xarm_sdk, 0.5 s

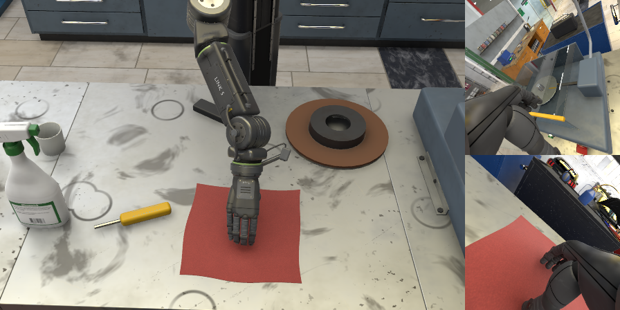R 521 -634 17, 1 0 -100, 67 -75 1, 61, tips 13 3 105, 18 77 105, 3 76 105, -10 77 102, -23 79 90. L 568 -30 399, 0 0 -100, -100 0 0, 81, tips 13 10 103, 18 -89 104, 3 -90 105, -11 -90 102, -24 -88 86. Camera 939 -1079 827, -52 49 -70, 68 73 0
right.set_servo_cartesian([520.6, -634.3, 16.5, 179.6, -0.4, 41.8])
right.set_gripper_position(644)
right.move_thumb(12.6, 2.8, 104.7)
right.move_index(17.6, 76.6, 105.5)
right.move_middle(3.4, 76.3, 105.3)
right.move_ring(-10.4, 77.3, 102.2)
right.move_little(-23.2, 78.5, 90.4)
left.set_servo_cartesian([568.2, -29.7, 398.7, 179.9, 0.1, -90.0])
left.set_gripper_position(850)
left.move_thumb(12.6, 10.3, 103.3)
left.move_index(17.7, -89.0, 104.2)
left.move_middle(3.3, -89.5, 105.2)
left.move_ring(-10.5, -90.1, 102.1)
left.move_little(-23.7, -87.9, 85.7)

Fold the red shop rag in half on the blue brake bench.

right.set_servo_cartesian([520.9, -634.2, 11.7, 179.6, -0.4, 41.8])
right.set_gripper_position(648)
right.move_thumb(12.7, 2.5, 104.7)
right.move_index(17.6, 76.8, 105.5)
right.move_middle(3.4, 76.8, 105.3)
right.move_ring(-10.5, 77.1, 102.2)
right.move_little(-23.1, 78.7, 90.7)
left.set_servo_cartesian([568.1, -29.8, 398.7, 179.9, 0.0, -90.0])
